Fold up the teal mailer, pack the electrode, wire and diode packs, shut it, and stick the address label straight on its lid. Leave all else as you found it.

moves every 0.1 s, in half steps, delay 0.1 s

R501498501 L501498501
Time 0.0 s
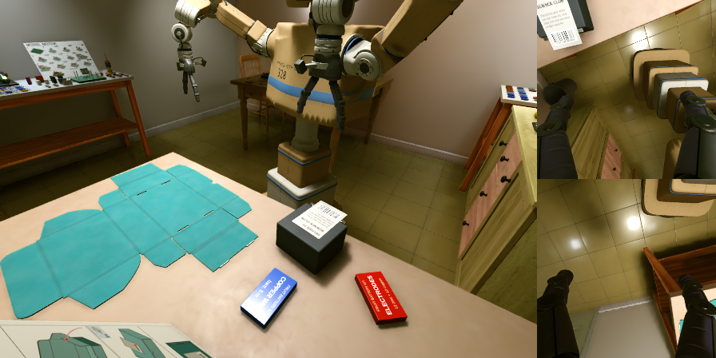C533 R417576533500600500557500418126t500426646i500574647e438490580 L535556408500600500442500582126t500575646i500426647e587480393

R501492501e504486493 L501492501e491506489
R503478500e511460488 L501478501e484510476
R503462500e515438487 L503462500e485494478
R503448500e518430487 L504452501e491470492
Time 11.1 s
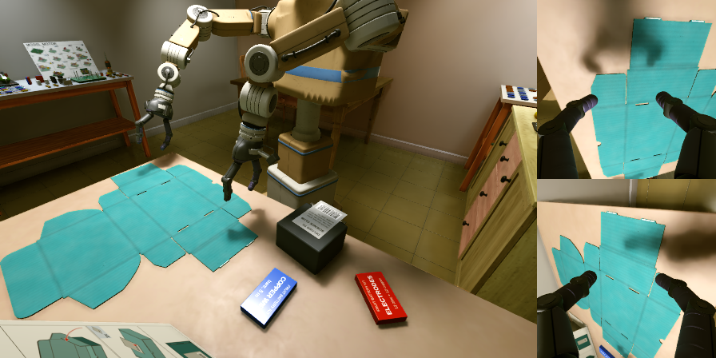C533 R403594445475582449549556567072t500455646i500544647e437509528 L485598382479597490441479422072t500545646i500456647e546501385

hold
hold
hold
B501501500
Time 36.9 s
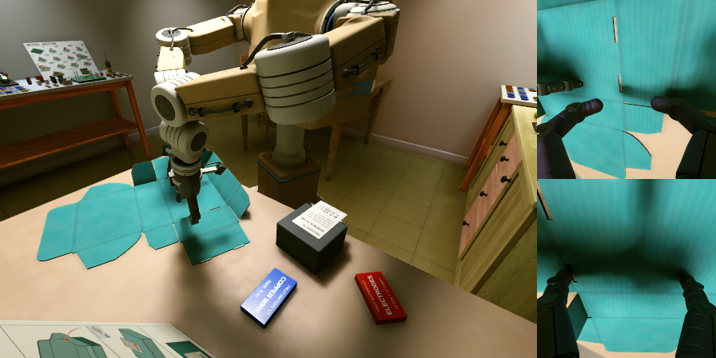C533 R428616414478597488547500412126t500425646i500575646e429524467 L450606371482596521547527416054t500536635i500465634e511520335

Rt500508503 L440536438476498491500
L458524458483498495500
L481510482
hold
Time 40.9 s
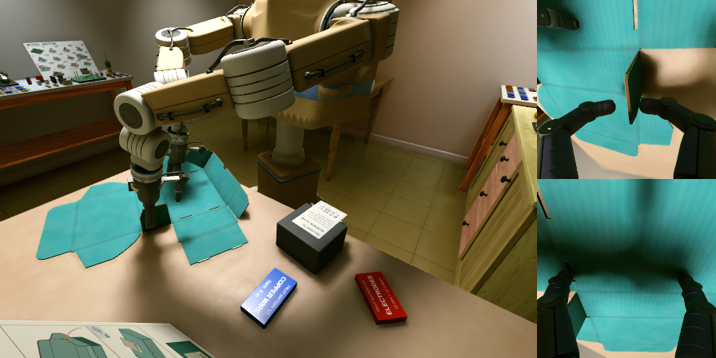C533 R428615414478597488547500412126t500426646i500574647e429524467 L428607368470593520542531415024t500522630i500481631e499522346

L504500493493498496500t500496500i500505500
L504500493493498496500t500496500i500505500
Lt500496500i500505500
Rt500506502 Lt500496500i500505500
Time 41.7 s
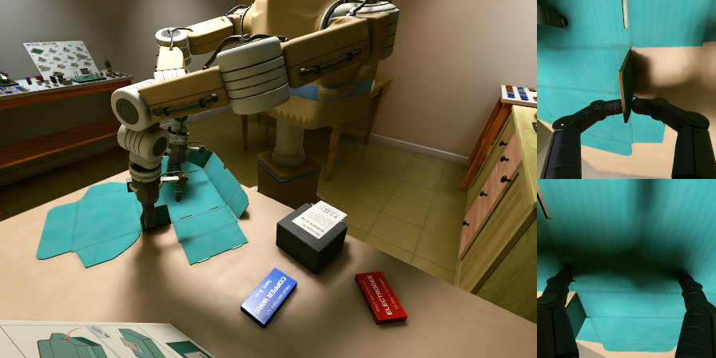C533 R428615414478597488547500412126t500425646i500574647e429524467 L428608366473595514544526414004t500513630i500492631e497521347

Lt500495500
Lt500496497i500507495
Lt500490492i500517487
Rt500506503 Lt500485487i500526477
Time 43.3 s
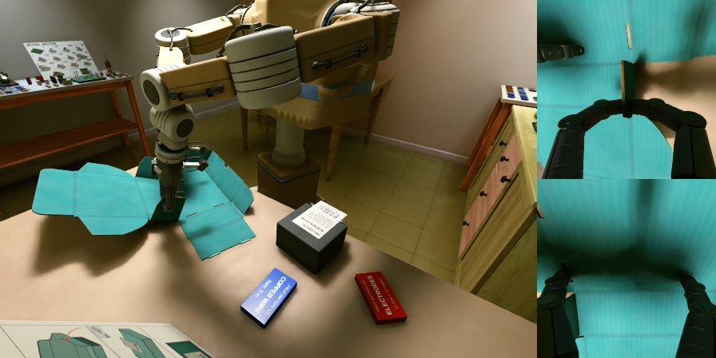C533 R428616414479597488549500413126t500422645i500576645e429524468 L439603374471596505545518413000t500510630i500495632e501517343

Rt500509504i500493503 L545516537496500499500i500528474
Ri500491504 L545528537496500499500
Rt500513505i500490505 L539534531494502497500
Rt500514505i500488505 L533538529
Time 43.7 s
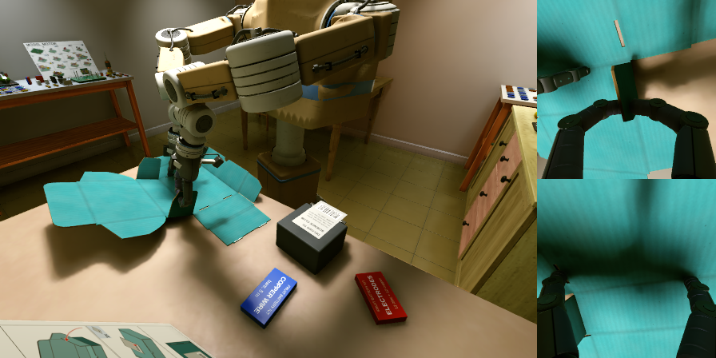C533 R429616414480597487550499414126t500419644i500579644e429524468 L446604379469595499547514413000t500511629i500495631e501519343

R495484487503508497500t500515506i500487506 L528538523498504496500i500527476
R499442472507508493500t500516506i500485506
R506418473507506493500t500508503i500488504
R517416491t500495498i500501499e505436486 L507502501500502500500t500480485i500526479
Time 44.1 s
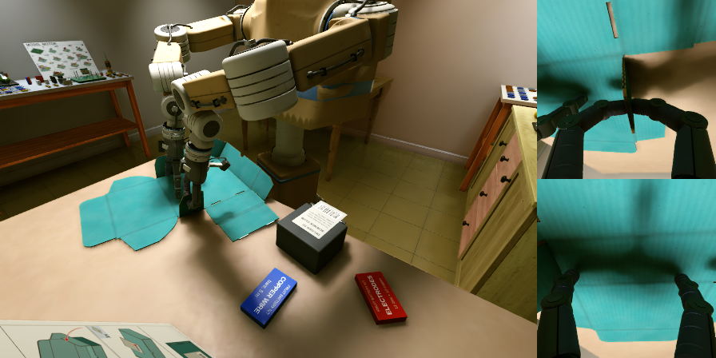C533 R429609411483598490550499413117t500434649i500568649e430521466 L449609382471596498546512412000t500511630i500496629e500522345

R519426509500502503500t500492497i500507498e498430496
R518432516499500504500t500493497i500508497e497426500 L504500504e501502499
R510438539494500500500i500505498e474430531 Le497500503
R497446574489498495500e442450577
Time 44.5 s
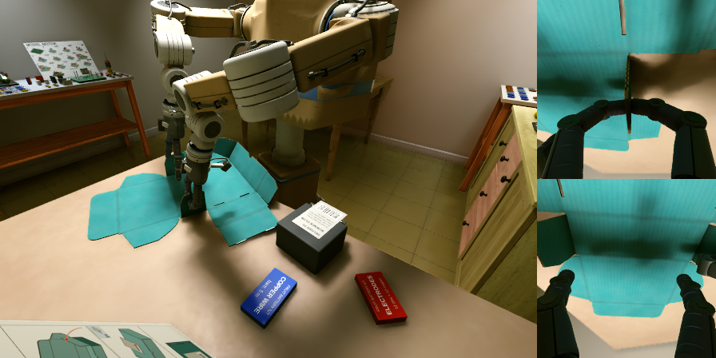C533 R432594412482598489550499413126t500427646i500572647e429507465 L450609382471596499545512412000t500510630i500496630e500522344

R487460592483494489500t500499500e424476613
R485478590480488487500e429498628
R484490584478484485500e438518642
R484496578478484485500e454534646
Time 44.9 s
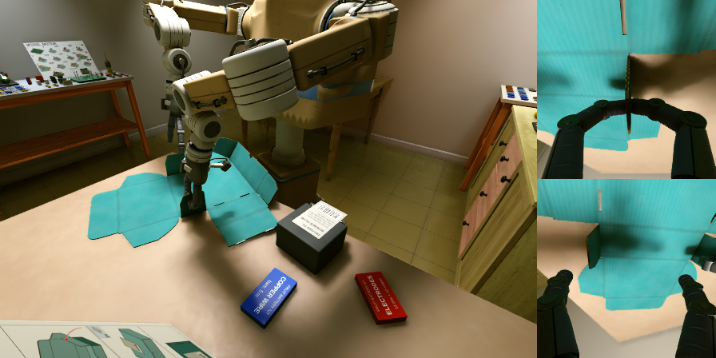C533 R430587430490596475554484417126t500425646i500574647e416499487 L450609382471596498545512412000t500510630i500496630e500522344

R484500576478484485500
R484500576477482487500
R484500576477482487500
R485500574477484487500
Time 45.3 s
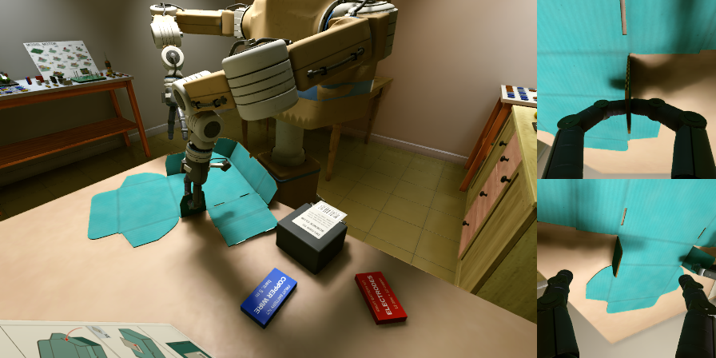C533 R427587443502592461560468427126t500425646i500574647e409506519 L450609382471596498545512412000t500510630i500496630e500522344

R489500556482464502500
R495498526487432529500
R500498503487412549500e502492504
R503498497486406553500
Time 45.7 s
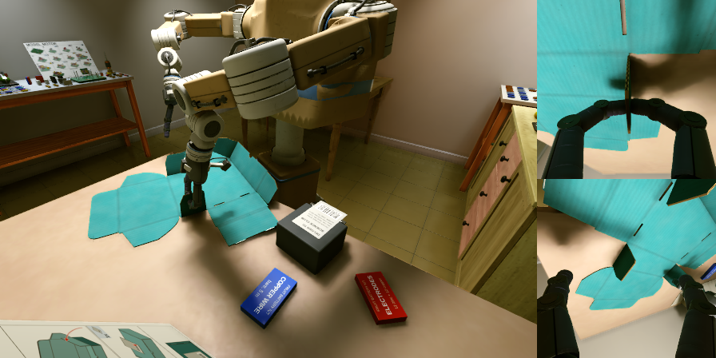C533 R425587454512586451585466461126t500425646i500574647e413511541 L450609383471596498545512412000t500510630i500496630e500522344

R503498500486406553500
R501498501489408553500
R501520493481428537500
R498554482475456512500
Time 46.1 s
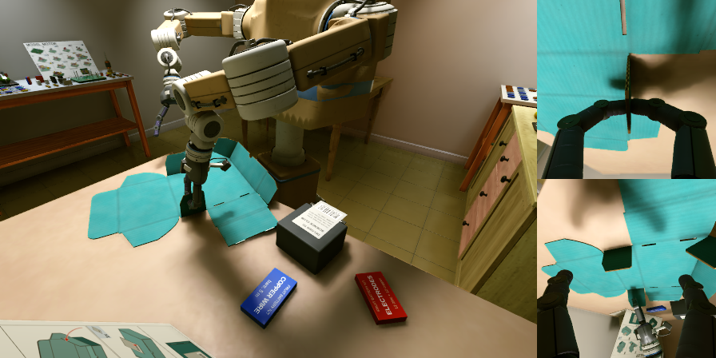C533 R425587454513586451598497520126t500425646i500574647e413510541 L450609382471596498545512412000t500510630i500496630e500522344

R495578476470476494500 Lt500481484i500526480
R494584475467482488500e505564491
R494580478470484488500
R495570479473486491500
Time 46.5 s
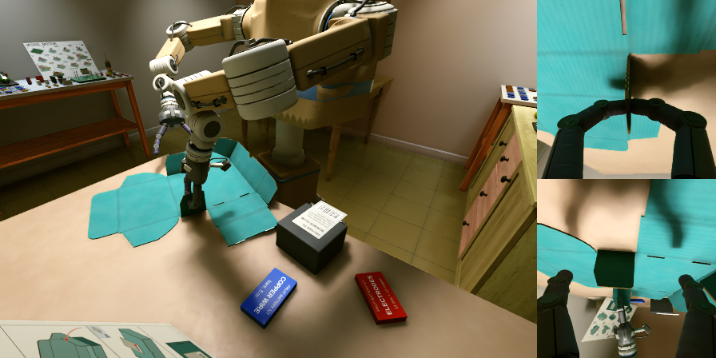C533 R423603449527573437589506544126t500425646i500574647e414521541 L450609382471596498545512412000t500510630i500496630e500522344

R500548486481490494500
R501522493490496496500
hold
hold
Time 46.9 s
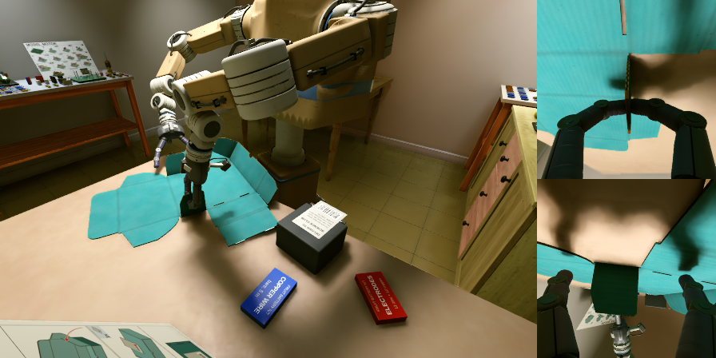C533 R423612446534564431587507549126t500425646i500574647e415530536 L450609382471596498545512412000t500510630i500496630e500522344

hold
Rt500498499i500502499
Rt500490494i500510495
Rt500481488i500520489
Rt500477483i500524484
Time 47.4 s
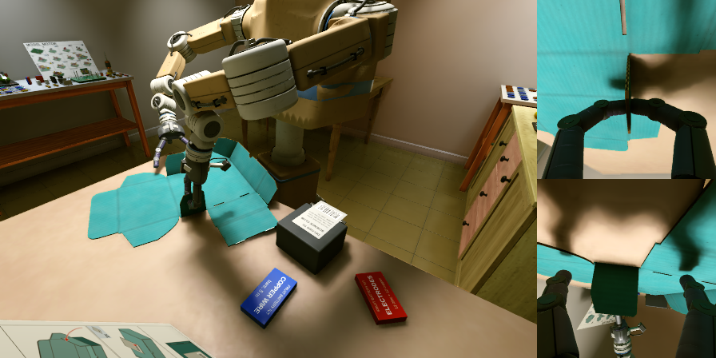C533 R423612446534564431587507549126t500422644i500576645e415530537 L450609382471596498545512412000t500510630i500496630e500522344

Rt500483485i500519486 Lt500481483i500525481
Rt500491491
hold
Rt500499499i500503498
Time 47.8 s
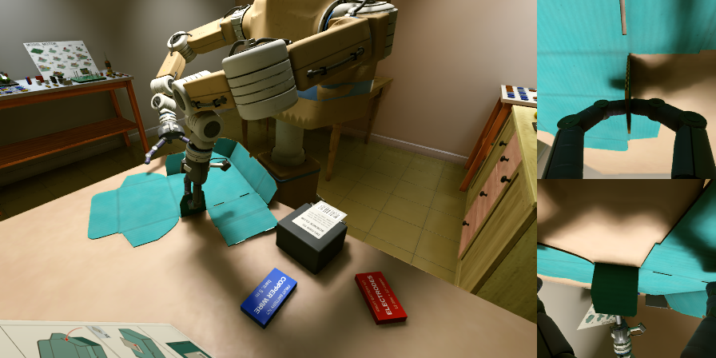C533 R423612446534564431587507549126t500400627i500599631e415530537 L450609382471596498545512412000t500510630i500496630e500522344

hold
R488492483499504510500 L503498500
R463484460494508524500 L503496500
R464478439493508531500 L503494500
R489480430494506530500
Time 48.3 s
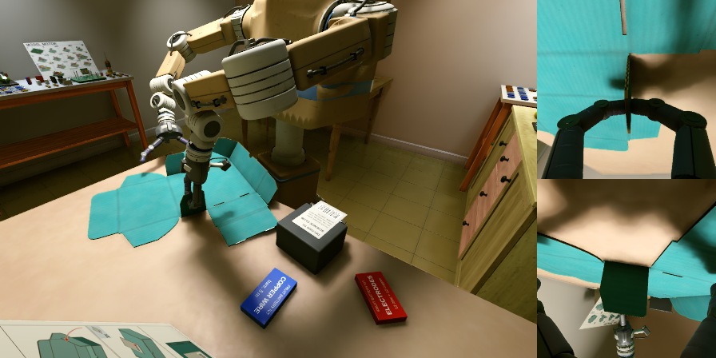C533 R419610442527565429587515546126t500399626i500602628e415530535 L450609383471596498545512412000t500510630i500496630e500522344

R508484430494504524500
R509490443496502519500
R502492460498500511500
R491494475
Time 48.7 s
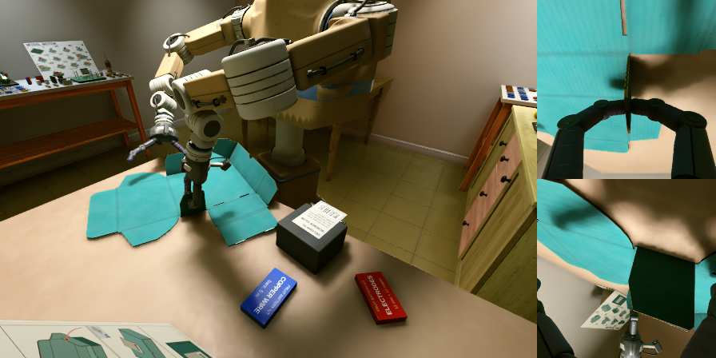C533 R417608428513566426584532543126t500399626i500602628e413532528 L450609382471596498545512412000t500510630i500496630e500522344

R475496480 L490498490
R461498474 L470498480
R451498468 L457498470
R448496465 L452496469
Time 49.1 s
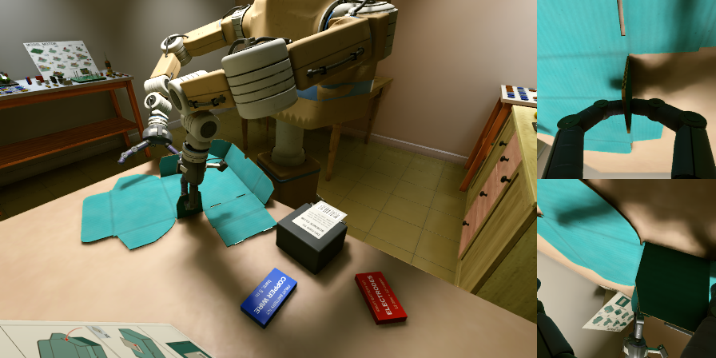C533 R412607423512565425583534543126t500399626i500603628e413532523 L447609380471596498546512412000t500510630i500496630e500522345

R449496466 L454496470
R451496468 L454496470
R449496466 L454496470
R449496466 L454496470
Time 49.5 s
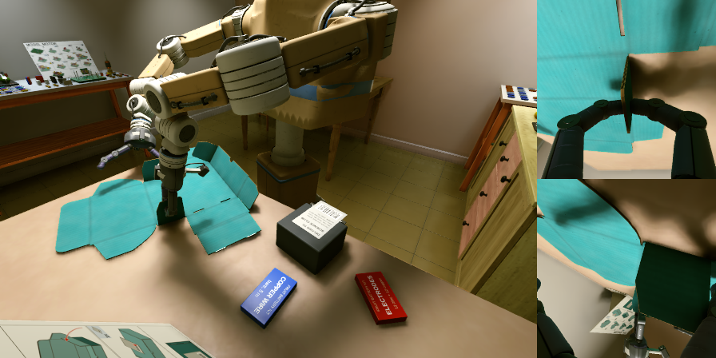C533 R400607415512565425583534543126t500399626i500603628e412532513 L436609374472596498546512412000t500510630i500496630e497521347

R474488490501500501500 L468498478
R509474525501496501500 L487496491
R520454557504496501500e482456557
R514434576510500498500
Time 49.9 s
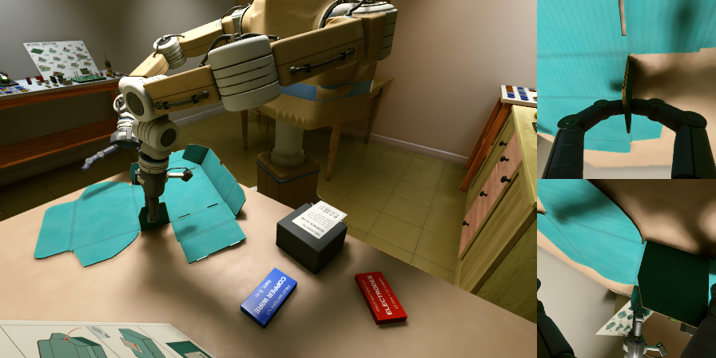C533 R395605413513566426583534545126t500399626i500603628e412530509 L428609369472596499546512412000t500510630i500496630e495521351

R514434576516502498500
R526444568521502498500 Lt500481482i500525482
R543460559523504496500
R553470555524504498500
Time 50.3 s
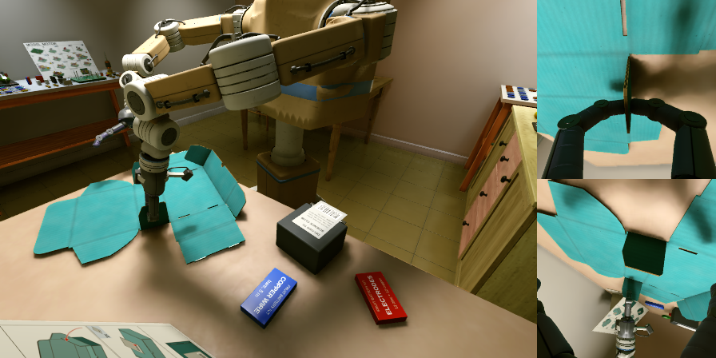C533 R398593429512573433584529547126t500399626i500602628e410517524 L428609369471596498545512412000t500510630i500496630e495521350

R560474553525504499500
R561476552525504499500
R545482540520502499500
R523490519
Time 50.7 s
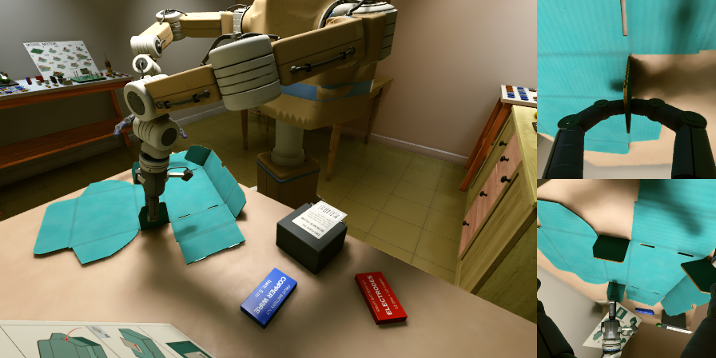C533 R409588440511583445586520547126t500399626i500602628e410510530 L428609369471596498545512412000t500510630i500496630e495521350

L503498500
hold
hold
hold
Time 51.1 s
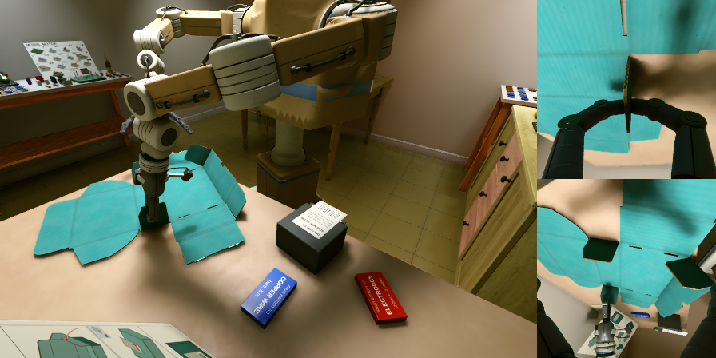C533 R412587443511585449586518548126t500399626i500602628e410508530 L428609369471596498546512412000t500510630i500496630e495521351

hold
R506496500 L507498498e499494501
hold
hold
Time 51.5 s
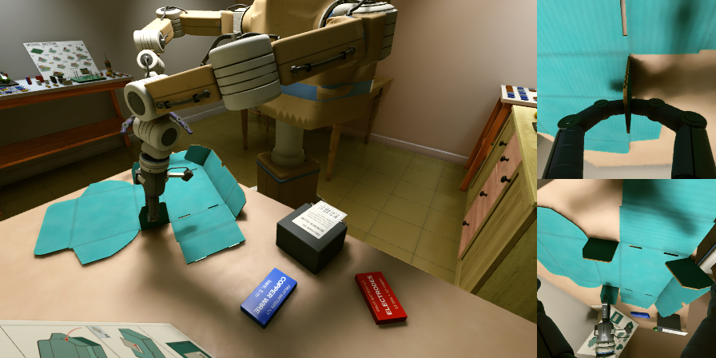C533 R412587443511585449586518548126t500399626i500602628e410508530 L429609369471596498546512412000t500510630i500496630e495520350

hold
hold
Rt500501502i500498502
Rt500508507i500491507
Rt500517514i500481513
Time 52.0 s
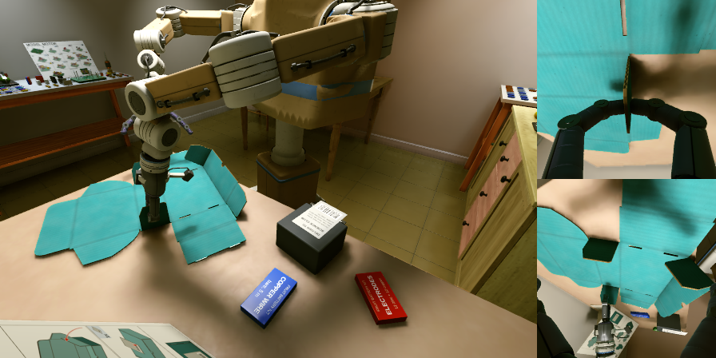C533 R412587443511585449586518548126t500399628i500601629e410508530 L429609369471596498546512412000t500510630i500496630e495520350

Rt500523516i500476515
Rt500519512i500480511
Ri500488507
Ri500494503
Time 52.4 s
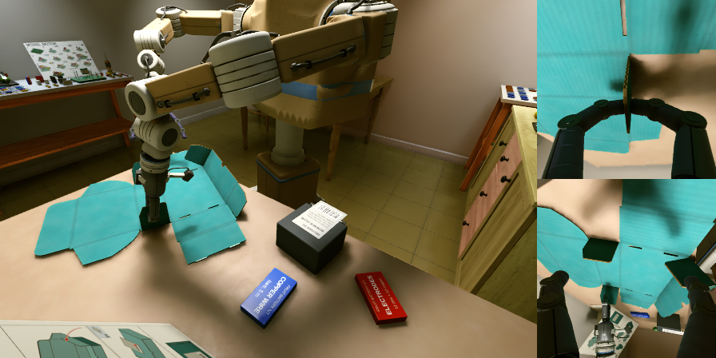C533 R412587443511585449586518548126t500423645i500578645e410508530 L429609369471596498546512412000t500510630i500496630e495520350

Rt500501501
hold
R512494508504506501500
R525488520510512501500
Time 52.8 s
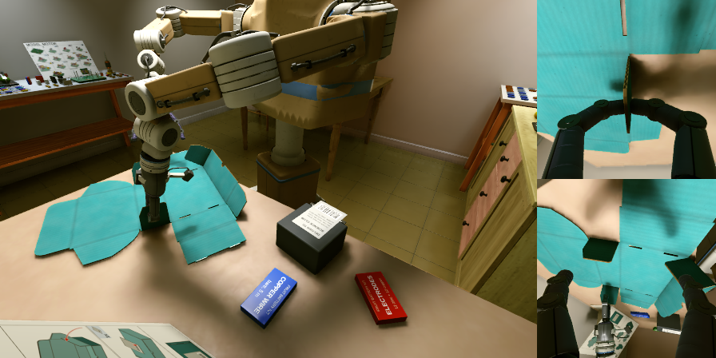C533 R412587443511586450586518548126t500426646i500574647e410508530 L429609369471596498546512412000t500510630i500496630e495520350

R523486522512536487500
R512492511512568467500
R506496503510588454500e498504496
R501498499508594450500 Lt500480481i500524483
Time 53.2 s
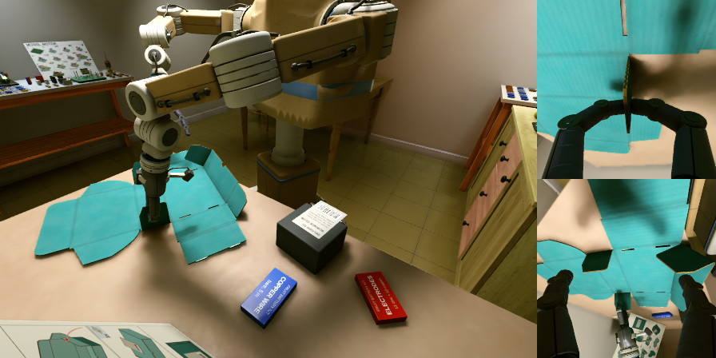C533 R416585447507588454599500516126t500425646i500574647e410507531 L429609369471596498546512412000t500510630i500496630e495520350

R501498499507598449500
R503496500508596450500
R516498485510580466500e493500466
R535498459517554488500e487486414
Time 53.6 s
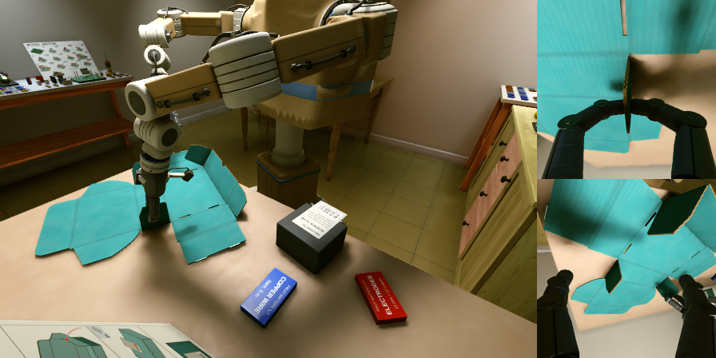C533 R415585446507588454584470455126t500425646i500574647e410509531 L429609369471596498546512412000t500510630i500496630e495520350

R548498440521536504500e492476372 Le496502504
R552500436523530508500
R549500439523530508500
R549500439523530508500e539474350
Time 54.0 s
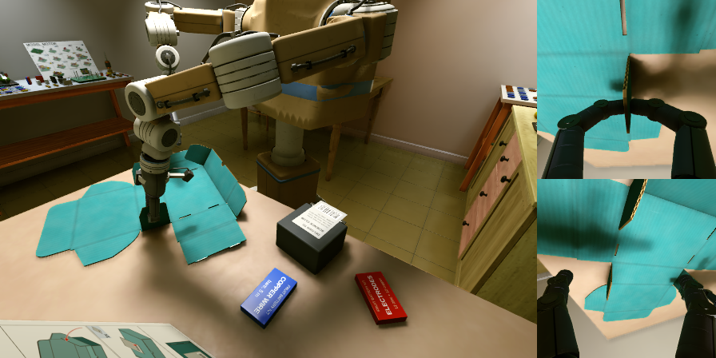C533 R424586435495595468562478425126t500425646i500574647e409505508 L429609369471596498546512412000t500510630i500496630e495520350

R543508434522526509500e560470348
R529520425520518511500e572488362
R514540423516512509500e573520382
R505564436512506508500e559546413
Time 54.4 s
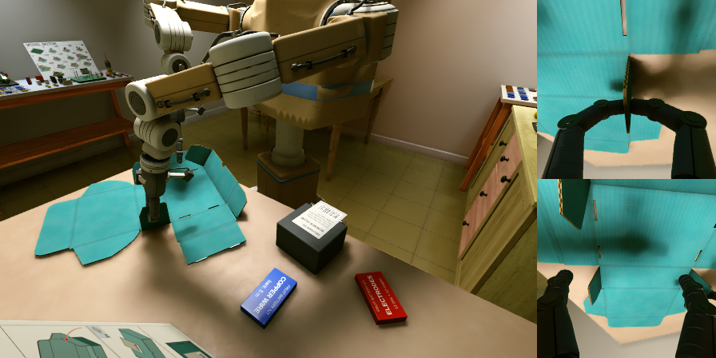C533 R431590420484598486549495413126t500425646i500574647e421500477 L429609369471596498546512412000t500509630i500496631e495520350

R497586456504502507500
R495602473499500507500
R495586487
R499558499
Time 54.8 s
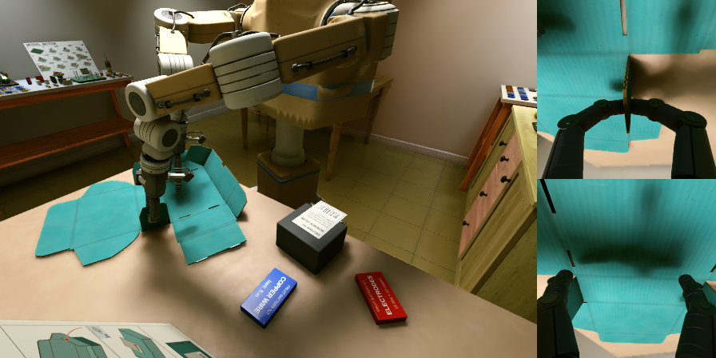C533 R430609411479597490547501412126t500425646i500574647e432512463 L429609369471596498546512412000t500509630i500495631e495520350

R500538503
R502532504
R502522504
R500518506
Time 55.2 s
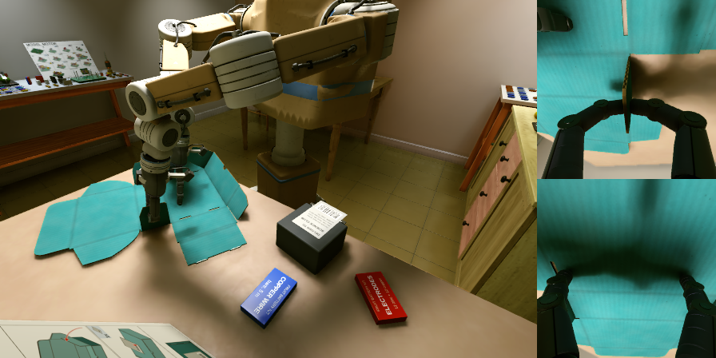C533 R430616410479597489548500412126t500425646i500575646e433519462 L429609369471596498545512412000t500509630i500495631e495520350

hold
hold
Rt500502501 Lt500485487i500518489
Ri500499501 Lt500495497i500506498
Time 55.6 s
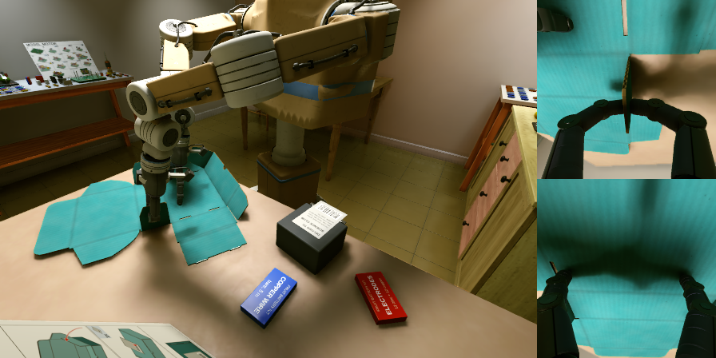C533 R430616410479597488548500412126t500424646i500575646e434519462 L429609369471596498545512412000t500509630i500495631e495520350

Lt500501500i500499500
Lt500503500i500497500
Ri500498501 Lt500505500i500494500
Rt500502501 Lt500517499i500480499
Lt500524502i500470503
Rt500503501 Lt500519504i500476504
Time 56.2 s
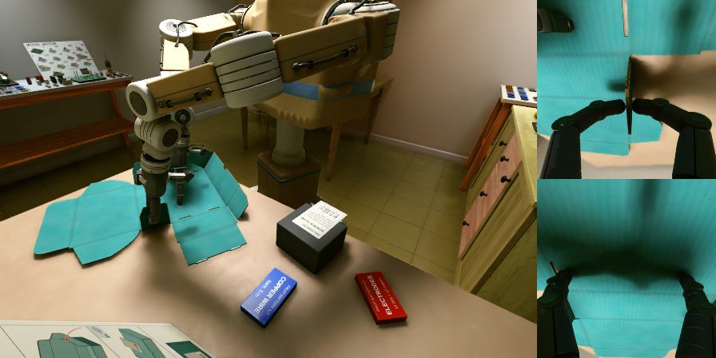C533 R430616410479597488548500412126t500425646i500575646e434519462 L429609369471596498545512412013t500517630i500488631e494520351

Lt500509503i500487503
Lt500502502
Ri500497501 L501488501
Rt500503501 L501454501
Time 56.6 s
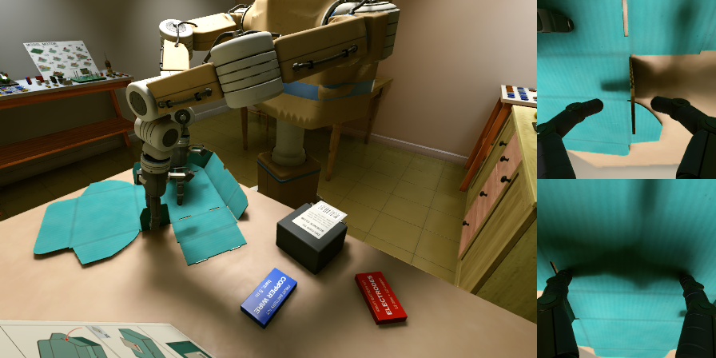C533 R430616410479597488548500412126t500425646i500575646e434519462 L429609369471596498545512412054t500536634i500466634e495520351

L510428504501500501500
L547438508510504501500
Rt500504502i500496502 L585462514517506502500
L603480525519506504500
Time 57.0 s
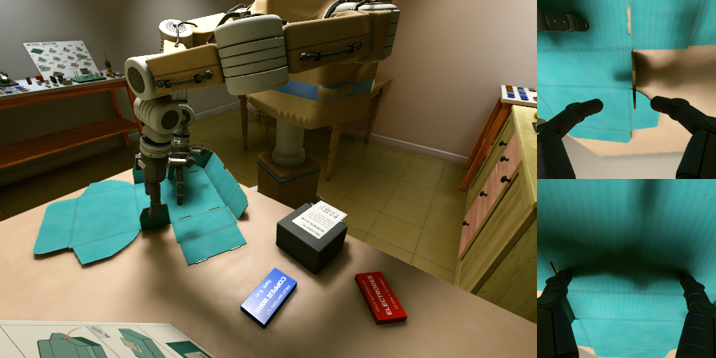C533 R430616410479597488548500412126t500425645i500575646e434519462 L431599369470595500545514412054t500535634i500465634e499514345

L606488536519506504500e577504441
L602496549519506504500
Ri500496502 L601500559519506504500
Rt500504502i500495502 L598502562516504504500
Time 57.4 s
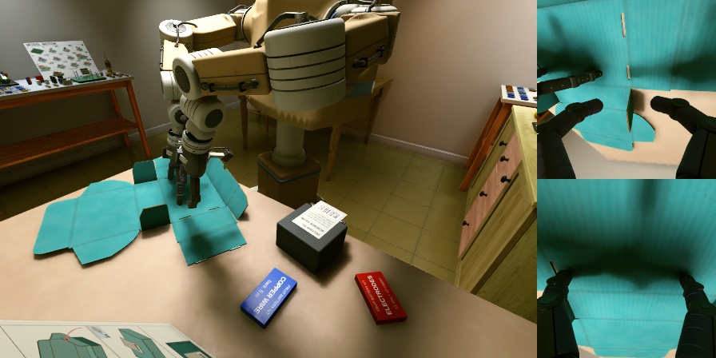C533 R430616410479597488548500412126t500425646i500575646e433519462 L455595376467593514540528413054t500536634i500465634e515515332

L594502563514504505500
L586504569513504504500
Rt500505501i500495502 L580508578510502501500
L568510586
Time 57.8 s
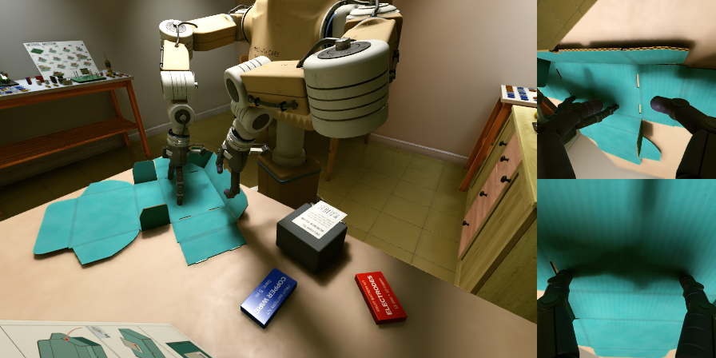C533 R430616410479597488548500412126t500425646i500575646e433519462 L475596390464590525536538415054t500536634i500465634e525521327

Ri500494502 L554514586e424512541
L526524563e439514536
L503532535e478530521
Rt500506503i500493503 L494538521e500540511
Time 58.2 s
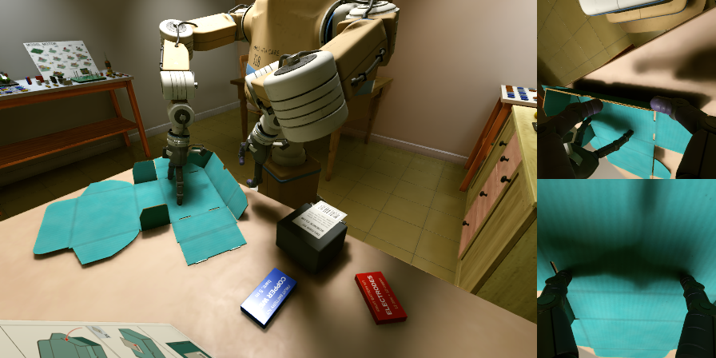C533 R430616410479597489548500412126t500425645i500575646e434519462 L485600406464589526536540416054t500536634i500465634e513525335

L489532515e503534508
L475512504e501510501
Ri500493503 L460488490e498484493
L457476482e500472489
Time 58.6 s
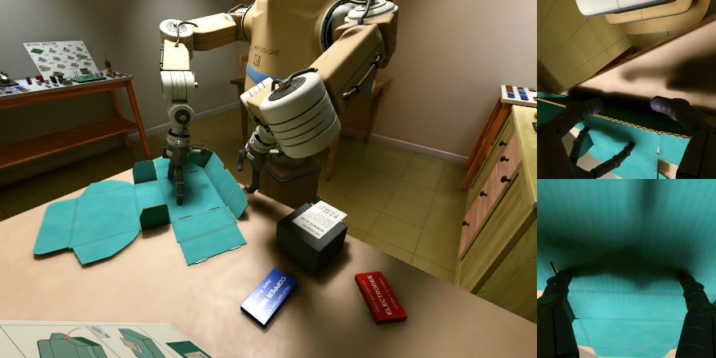C533 R430616410479597488548500412126t500425646i500575646e434519462 L482606409464589527536540416054t500536634i500465634e513531337

Ri500492503 L457474479e500472492
L455478477e502474489
L467484480e507482490
L507488490504502498500e524492484
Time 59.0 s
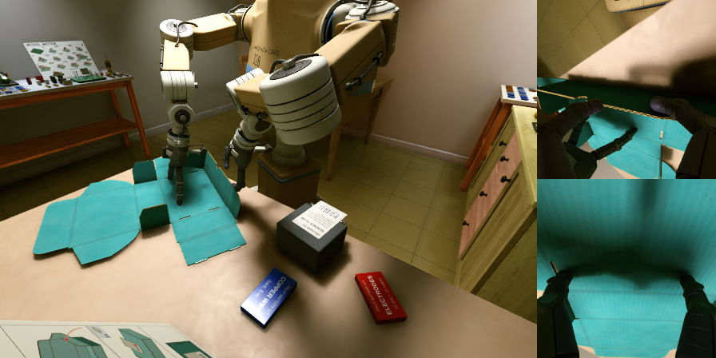C533 R430616410478597488547500412126t500425646i500575646e434519462 L474602405464589527536540416054t500535634i500465634e513526335

Rt500507502 L547490494510502495500e547498473
Ri500491503 L560490480514502491500
L550490462517502491500
L539492452518502490500
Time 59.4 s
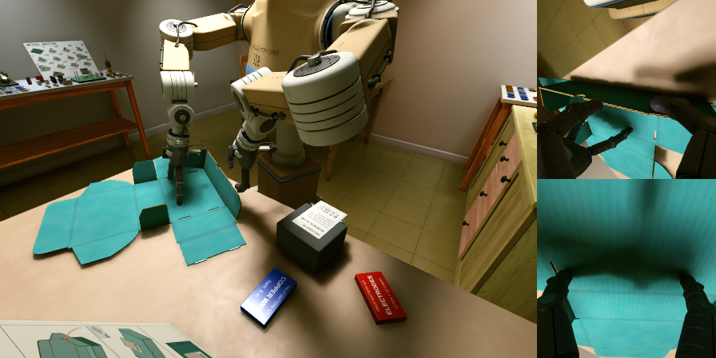C533 R430616410478597489547500412126t500425646i500575646e434519462 L478600401467589531537543417053t500535634i500465634e522524329

Rt500507503 L532494454518502490500
Ri500490504 L517498473
Rt500508503
Rt500508503
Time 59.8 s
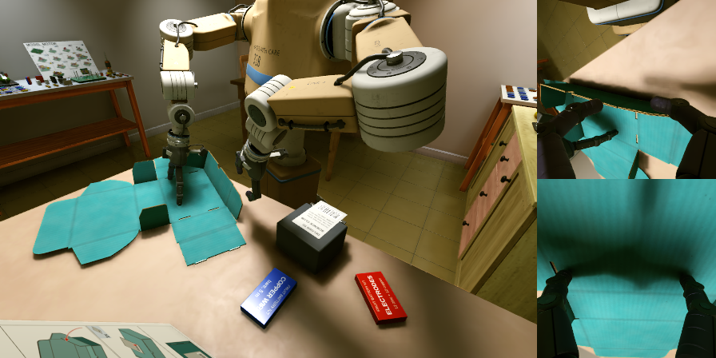C533 R430616410478597488547500412126t500424645i500575646e433519462 L486599392473586542539550423054t500535634i500465634e539522324

hold
Rt500508503
Ri500489504
hold
L497498503
hold
Rt500509503i500488503
